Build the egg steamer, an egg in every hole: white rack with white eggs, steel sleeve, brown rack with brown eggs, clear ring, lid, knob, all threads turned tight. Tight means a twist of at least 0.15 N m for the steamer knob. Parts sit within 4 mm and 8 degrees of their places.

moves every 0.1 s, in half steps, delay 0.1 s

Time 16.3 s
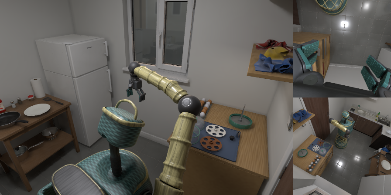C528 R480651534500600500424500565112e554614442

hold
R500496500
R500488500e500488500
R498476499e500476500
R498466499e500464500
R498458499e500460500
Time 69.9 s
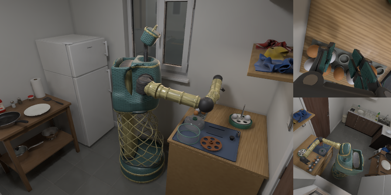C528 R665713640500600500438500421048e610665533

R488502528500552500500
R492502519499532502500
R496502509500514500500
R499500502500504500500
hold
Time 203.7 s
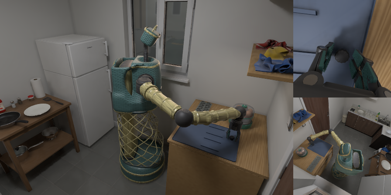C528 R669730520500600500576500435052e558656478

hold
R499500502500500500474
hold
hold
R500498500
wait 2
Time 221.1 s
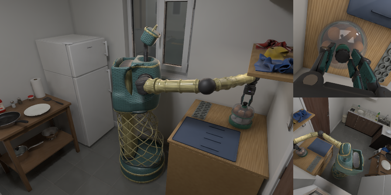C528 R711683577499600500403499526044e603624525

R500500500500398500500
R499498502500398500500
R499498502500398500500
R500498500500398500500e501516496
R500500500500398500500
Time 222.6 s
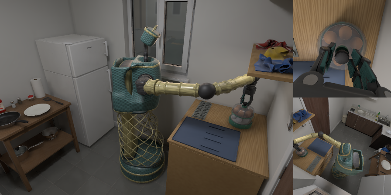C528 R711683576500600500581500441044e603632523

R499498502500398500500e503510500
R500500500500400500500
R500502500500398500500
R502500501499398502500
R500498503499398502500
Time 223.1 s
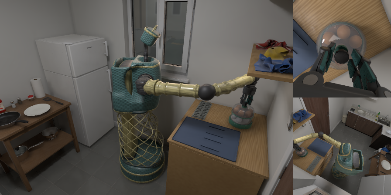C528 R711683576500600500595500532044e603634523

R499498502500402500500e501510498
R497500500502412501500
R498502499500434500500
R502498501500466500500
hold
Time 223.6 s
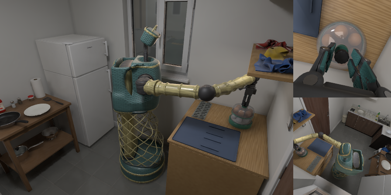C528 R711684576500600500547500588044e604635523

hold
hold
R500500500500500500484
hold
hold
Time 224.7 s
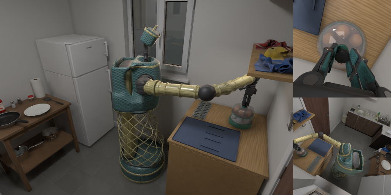C528 R711683576499600500552500586033e604635523

R499500504500590500500
R499500504498600499500e502498501
R499500504498602499500
R501500506500604500500
R501500506500604500500
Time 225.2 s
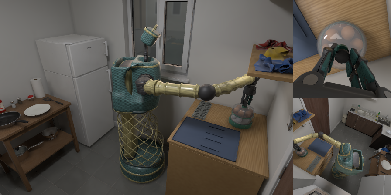C528 R711683576500600500598501517033e603633523

R501500506501604498500
R501500506501604498500
R502500504500604500500e499496502
R502500504500604500500
R502500504498602499500
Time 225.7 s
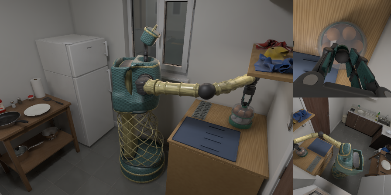C528 R711683576499600500571501429033e603631523

R502500504500602497500
R502500504500604497500e500496500
R502500504498604499500
R502500504498604499500
R502500504498604499500
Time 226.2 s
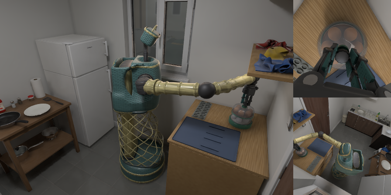C528 R710683576499600500483500401033e603629523

R502500504498604499500
R502500504498604499500e500492503
R502500504498604499500
R502500504500604500500
R503500502500604500500
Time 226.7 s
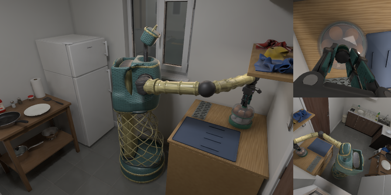C528 R711684576500600500410500457033e603627524

R500500503500602500500e502492504
R500500503500604500500
R500500503500600500500
R500500503500590500500
R500500503499570502500
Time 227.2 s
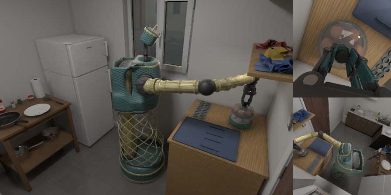C528 R711684576500600500415500553033e602624525

R500500503499540502500
hold
hold
R500500503500500500511
hold
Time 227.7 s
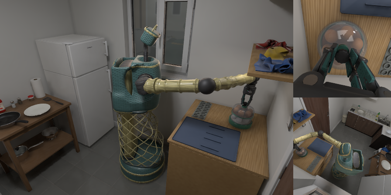C528 R711684576499600500426500568036e602623525

hold
hold
R500500500500498500500
R500500500500476500500
R499500502500448500500e499514494
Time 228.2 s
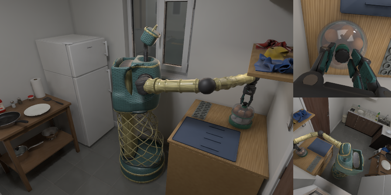C528 R711684576499600500425500566044e603623525

R499498502500422500500
R500500500500406500500
R500498500500400500500
R499498502500398500500
R499498502500398500500
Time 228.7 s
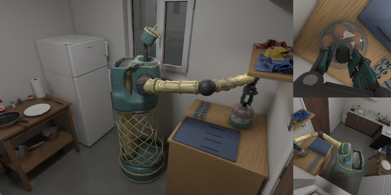C528 R711684576500600500400500492044e603626524

R500500500500400500500
R500500500500400500500e502516497
R500500500502398501500
R500500500502398501500
R500498500500398500500
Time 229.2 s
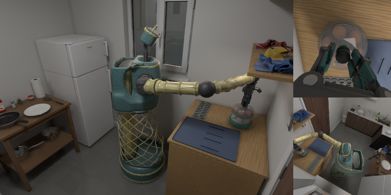C528 R711684576499600500457500410044e603629524

R499500502500398500500
R499500502500398500500
R500500500500398500500
R500500500500398500500e501512498
R499500502500398500500
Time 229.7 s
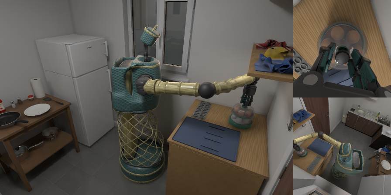C528 R711684576500600500540500409044e603631523

R499500502500398500500
R499498502500398500500
R499498502500398500500
R500498500500400500500e503510500
R500500500500398500500
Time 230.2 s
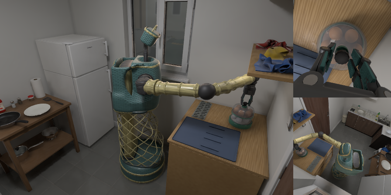C528 R711683576500600500599500489044e603633523

R500500500500398500500
R499500502500398500500
R499500502499398502500
R499500502499406502500e503510502
R502500501500416500500
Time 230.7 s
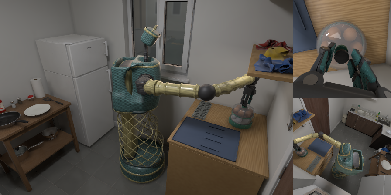C528 R711684576500600500573500568044e604635523

R500500500500442500500
R500498500500476500500
hold
R499498502500500500500
R499498502500500500484
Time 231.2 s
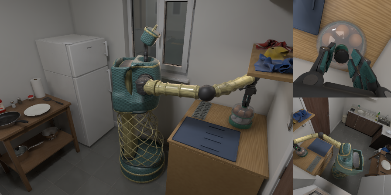C528 R711684576500600500546500589044e604635523

hold
hold
hold
hold
R500500503500520500494
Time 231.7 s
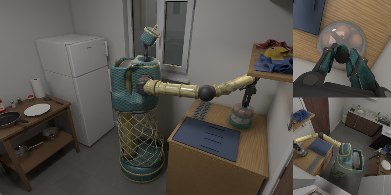C528 R711684576500600500546500589033e604635523

R500500503500550500500
R500500503500576500500
R502500504500592500500
R502500504500600500500e500496503
R500500503498602499500
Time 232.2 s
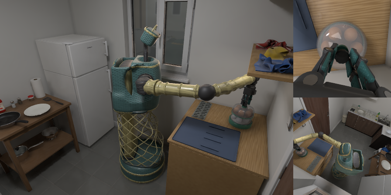C528 R711684576499600500592500538033e603634523

R500500503498604499500
R500500503500604500500e500498500
R502500504500602500500
R502500504500602500500
R500500503498604499500
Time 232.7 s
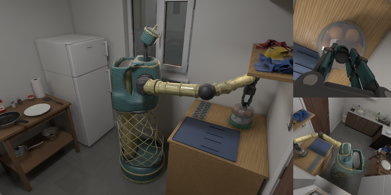C528 R711684576499600500585501447033e603632523

R500500503498604499500
R500500503500602497500e498496499
R500500503500602497500
R500500503498602499500
R500500503500602500500
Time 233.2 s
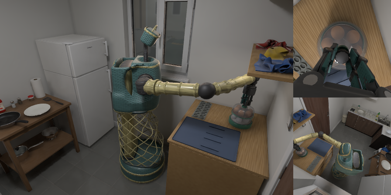C528 R711684576500600500505500400033e603630523

R502500504498602499500
R500500503498602499500e502496501
R500500503500602500500
R500500503500602500500
R500500503500602500500
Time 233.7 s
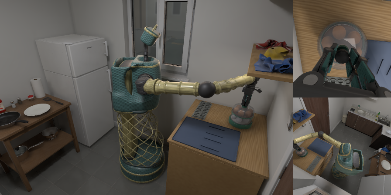C528 R711684576500600500422500438033e603628523

R502500504500602500500
R502500504498602499500
R502500504498602499500
R502500504500602500500
R500500503500596500500e500496503
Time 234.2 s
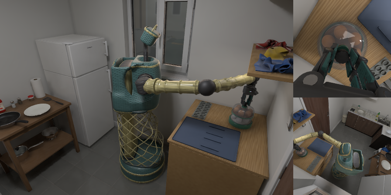C528 R711684576500600500404500528033e602625524

R502500504500584500500
R502500504500560500500
R502500504500528500500
hold
hold
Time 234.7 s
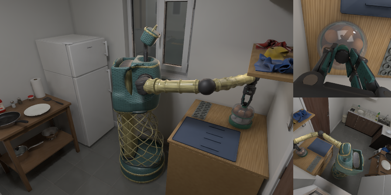C528 R711684576499600500426500567033e602624525

R502500504500500500511
hold
hold
hold
R498500499500494500500
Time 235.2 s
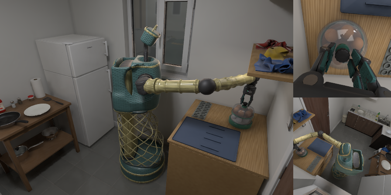C528 R711684577499600500426499567044e603624525

R498500499500466500500
R499500502500436500500
R499500502500414500500
R499500502500400500500
R500498500500396500500
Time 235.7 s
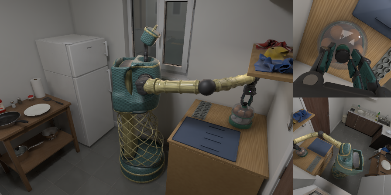C528 R711684576499600500401499513044e603625525

R500498500500394500500e501514496
R499498502500396500500
R499500502500398500500
R500500500502400501500
R500500500502400501500
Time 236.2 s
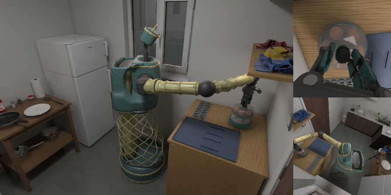C528 R711684576500600500433500426044e603628524

R500500500500400500500e502516497
R499498502500400500500
R499500502500398500500
R500500500500398500500
R500500500500400500500
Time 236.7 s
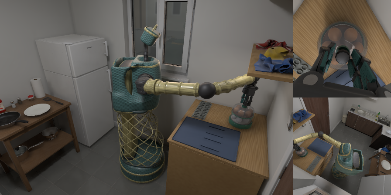C528 R711684576500600500522500402044e603631523

R500498500500400500500
R499498502500400500500
R499498502500400500500e501514498
R499500502500400500500
R502502501500398500500
